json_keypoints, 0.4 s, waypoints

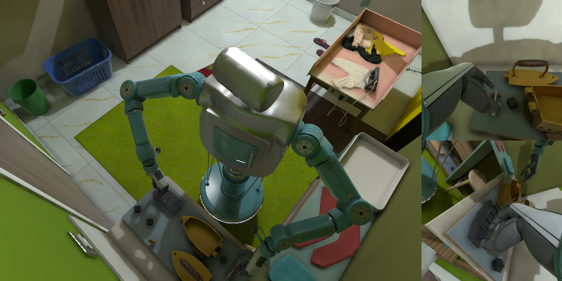R 396 -235 73, 32 -13 -94, 18 98 -7, 18, tips 15 24 124, 15 70 125, 6 44 75. L 483 232 123, 17 -54 -83, -96 -29 0, 22, tips 15 -21 124, 15 -73 126, 6 -43 75. Base. Camera 621 179 1274, -42 -25 -87, -52 86 1
{"right": {"points": [357.1, -220.3, 185.1, 392.7, -253.9, 73.9, 399.6, -216.9, 71.4], "thumb": [15.3, 24.2, 124.3], "index": [15.2, 70.2, 125.3], "middle": [6.1, 43.6, 74.6]}, "left": {"points": [463.4, 297.1, 222.5, 463.0, 226.1, 123.4, 503.6, 238.4, 123.5], "thumb": [15.3, -20.6, 124.1], "index": [15.3, -72.9, 125.5], "middle": [6.1, -43.2, 74.6]}, "base": [0.0, 0.0, 0.000]}

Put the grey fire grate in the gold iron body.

{"right": {"points": [358.3, -220.7, 182.9, 395.5, -245.6, 71.1, 399.2, -226.0, 69.8], "thumb": [17.2, 49.2, 116.5], "index": [18.7, 44.8, 117.4], "middle": [6.1, 43.5, 70.3]}, "left": {"points": [463.4, 297.1, 222.4, 463.1, 226.1, 123.4, 503.7, 238.4, 123.4], "thumb": [15.3, -20.4, 124.1], "index": [14.9, -72.9, 125.3], "middle": [6.1, -43.2, 74.2]}, "base": [-0.2, -0.2, 0.000]}
